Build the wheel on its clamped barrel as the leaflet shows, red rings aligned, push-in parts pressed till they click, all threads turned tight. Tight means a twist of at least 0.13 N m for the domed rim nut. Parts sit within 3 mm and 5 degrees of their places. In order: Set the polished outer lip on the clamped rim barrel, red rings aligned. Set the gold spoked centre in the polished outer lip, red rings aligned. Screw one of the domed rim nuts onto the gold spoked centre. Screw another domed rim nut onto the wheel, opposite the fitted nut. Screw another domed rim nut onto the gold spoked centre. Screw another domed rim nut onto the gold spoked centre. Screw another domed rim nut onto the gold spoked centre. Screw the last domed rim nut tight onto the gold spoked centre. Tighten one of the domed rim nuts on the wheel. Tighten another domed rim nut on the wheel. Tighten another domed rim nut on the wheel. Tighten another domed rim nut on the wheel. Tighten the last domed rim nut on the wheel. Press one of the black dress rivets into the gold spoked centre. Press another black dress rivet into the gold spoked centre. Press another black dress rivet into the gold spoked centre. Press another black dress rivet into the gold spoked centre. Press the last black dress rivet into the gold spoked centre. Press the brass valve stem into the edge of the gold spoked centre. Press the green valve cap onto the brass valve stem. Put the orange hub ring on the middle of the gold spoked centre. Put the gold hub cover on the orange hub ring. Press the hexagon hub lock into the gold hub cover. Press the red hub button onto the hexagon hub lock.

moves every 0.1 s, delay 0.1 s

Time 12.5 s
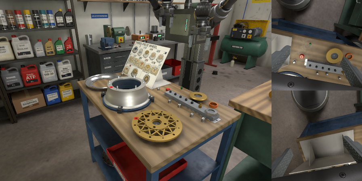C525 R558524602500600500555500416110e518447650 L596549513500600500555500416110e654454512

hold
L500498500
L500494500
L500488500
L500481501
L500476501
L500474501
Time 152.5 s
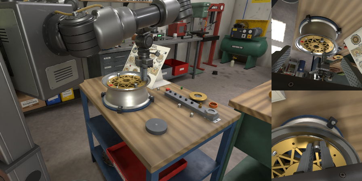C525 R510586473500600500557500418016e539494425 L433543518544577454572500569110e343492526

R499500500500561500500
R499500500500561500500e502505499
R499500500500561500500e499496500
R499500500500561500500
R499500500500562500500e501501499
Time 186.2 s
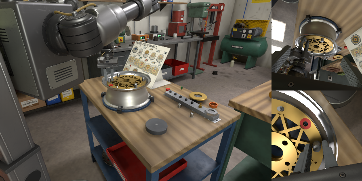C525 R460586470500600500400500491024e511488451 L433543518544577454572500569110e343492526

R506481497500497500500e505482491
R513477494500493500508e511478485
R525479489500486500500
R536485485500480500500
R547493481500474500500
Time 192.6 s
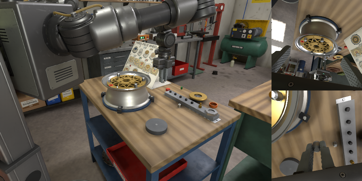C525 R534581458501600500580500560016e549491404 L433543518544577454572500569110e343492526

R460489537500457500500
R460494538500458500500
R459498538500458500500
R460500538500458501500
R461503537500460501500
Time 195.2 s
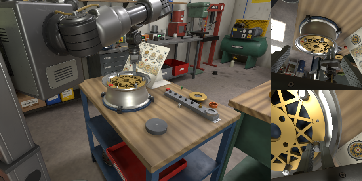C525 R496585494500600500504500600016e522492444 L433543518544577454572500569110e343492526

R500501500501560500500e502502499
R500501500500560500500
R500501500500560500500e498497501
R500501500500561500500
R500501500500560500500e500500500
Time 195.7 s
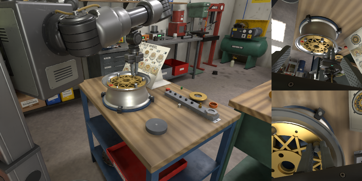C525 R496585494500600500587500549016e523494444 L433543518544577454572500569110e343492526

R500501500500560500500e500500500
R500501500500560500500e500500500
R500501500500560500500e500499500
R500501500500560500500
R500501500500560500500e500500500
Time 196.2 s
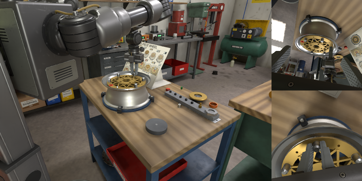C525 R496585494500600500587500451016e523494444 L433543518544577454572500569110e343492526

R500501500500560500500e500501500
R500501500500560500500e499498500
R500501500500560500500e500500500
R500501500500559500500e500500500
R500501500500559500500e500500500
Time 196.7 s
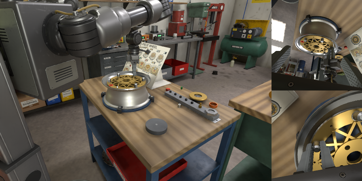C525 R496585494500600500503500400016e523494444 L433543518544577454572500569110e343492526

R500501500500560500500
R500501500500561500500e500500500
R500501500500561500500
R500501500500560500500e500499500
R500501500500560500500e500499500
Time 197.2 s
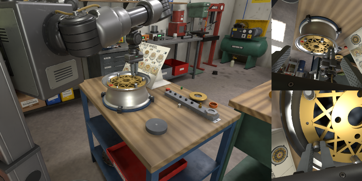C525 R496586494500600500423500437016e523494444 L433543518544577454572500569110e343492526

R500501500500559500500
R500501500500559500500e503507499
R500501500500556500500e501501499
R500501500500538500500
hold
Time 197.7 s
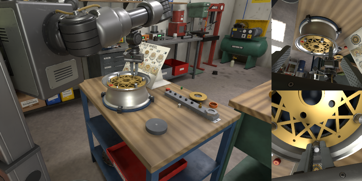C525 R496586494500600500409500541016e523495444 L433543518544577454572500569110e343492526

hold
hold
R500501500500500500510
R500501500500500500508
hold
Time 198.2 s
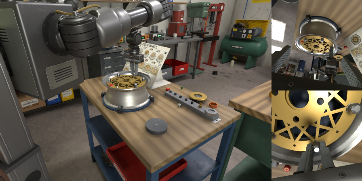C525 R496586494500600500416500554020e523495444 L433543518544577454572500569110e343492526

R500500500
R500499500500487500500
R500499499500465500500e497490500
R500499499500447500500
R499500500500440500500
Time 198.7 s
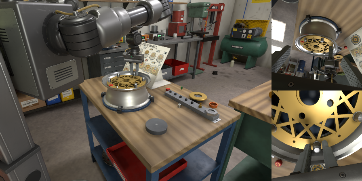C525 R496586494500600500407500536024e523494444 L433543518544577454572500569110e343492526

R499500501500439500500
R500500500500439500500e494487501
R501499500501439500500
R500499500500438500500
R500500499500438500500
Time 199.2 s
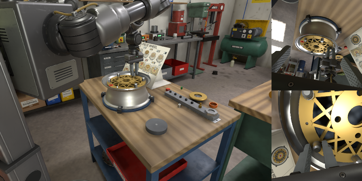C525 R496586494500600500428500431024e520488444 L433543519544577454572500569110e343492526

R500500500500438500500e496494501
R500500500500439500500e499498500
R500500500500439500500e500500500
R500500500500438500500e500500500
R500500500500438500500e500500500
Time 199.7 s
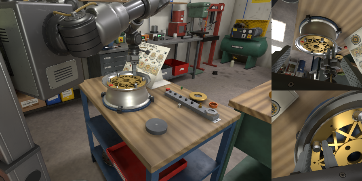C525 R496586494500600500514500401024e519486445 L433543519544577454572500569110e343492526

R500499500500439500500e500500500
R500500499500439500500e501499499
R500500499500438500500e501499499
R500500500500439500500e500500500
R500500500500439500500e500500500
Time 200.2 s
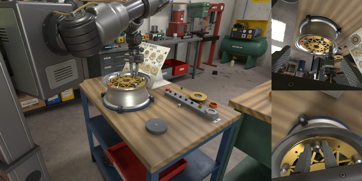C525 R496586494500600500596500473024e519485445 L433543518544577454572500569110e343492526

R500500500500438500500e500500500
R500500500500439500500e501500499
R500500500500438500500e501500499
R500500500500438500500e500500500
R500499500500438500500e500499500
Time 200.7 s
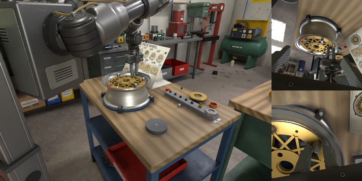C525 R496586494500600500572500570024e519485445 L433543518544577454572500569110e343492526

R500499500500439500500e500499500
R500500500500439500500e500500500
R500500500500438500500
R500500500500439500500
R500499500500451500500
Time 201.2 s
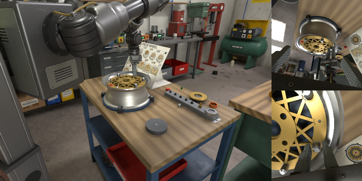C525 R496586494500600500475500597024e518485445 L433543518544577454572500569110e343492526

R499500499500474500500
hold
R500500500
R501500500500500500476
R500500500
